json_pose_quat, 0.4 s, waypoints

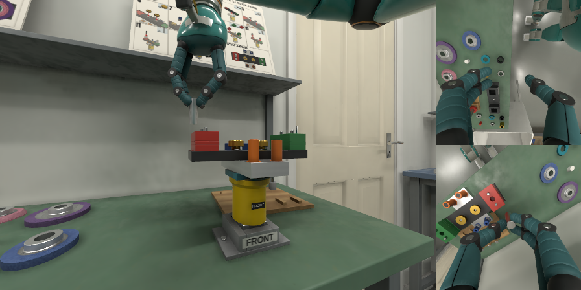R 449 -72 242, 6 9 -99, 51 85 11, 4, tips 0 -10 145, 12 11 146, -12 10 146. L 317 207 235, 1 -1 -100, -100 3 -1, 56, tips 0 37 146, 12 -36 147, -12 -36 147. Base. Head -18 0. Camera 185 -28 159, 95 -31 0, -31 -95 0
{"right": {"position": [0.449, -0.072, 0.242], "rotation": [0.018, 0.265, 0.963, 0.054], "gripper": 0.004, "thumb": [0.000, -0.010, 0.145], "index": [0.012, 0.011, 0.146], "middle": [-0.012, 0.010, 0.146]}, "left": {"position": [0.317, 0.207, 0.235], "rotation": [0.000, -0.696, 0.718, -0.006], "gripper": 0.056, "thumb": [0.000, 0.037, 0.146], "index": [0.012, -0.036, 0.147], "middle": [-0.012, -0.036, 0.147]}, "base": [0.000, 0.000, 0.000], "head": [-0.315, 0.001]}

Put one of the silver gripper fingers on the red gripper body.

{"right": {"position": [0.403, -0.078, 0.242], "rotation": [0.014, 0.262, 0.964, 0.053], "gripper": 0.000, "thumb": [0.000, 0.002, 0.140], "index": [0.012, 0.001, 0.143], "middle": [-0.012, 0.002, 0.143]}, "head": [-0.313, 0.001]}
